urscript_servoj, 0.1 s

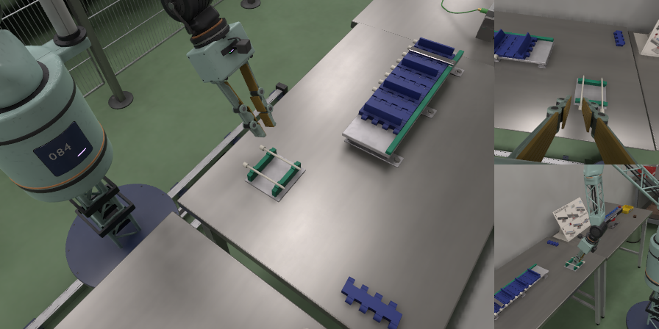R joints -47 42 143 37 -34 9, 521 353 109, 50 3 -87, 2 -100 -3, 30. Torso joints 235. Camera 938 -114 779, -44 41 -80, 76 64 -8
servoj([-0.8137, 0.7350, 2.4976, 0.6518, -0.5911, 0.1600])
rq_move(212)
set_torso([0.235])

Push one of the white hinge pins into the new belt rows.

servoj([-0.8153, 0.7799, 2.5145, 0.6303, -0.6216, 0.2005])
